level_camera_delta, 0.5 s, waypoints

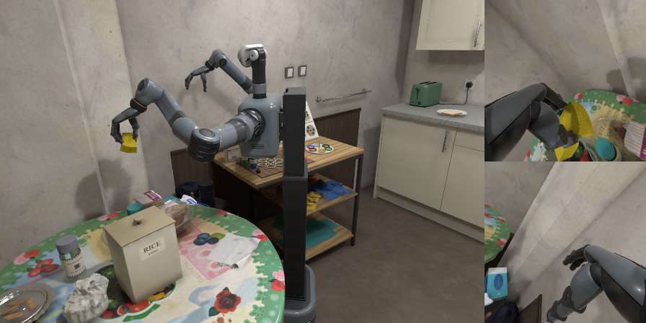R -283 263 1849, -23 97 1, -97 -22 -10, 85, tips 16 -5 124, 28 97 125, 6 97 125, -17 98 121. L -476 349 1173, -8 100 -2, 98 8 17, 29, tips 17 -17 124, 25 -63 125, 6 -62 125, -13 -57 121. Base. Camera 762, -2 37 93, 100 5 0

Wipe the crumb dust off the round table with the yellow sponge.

R500500501500500500499t500500500i500500500m500500500r500500500 L500500502500501500484t500490499i500505499m500503499r500503499 B457496605
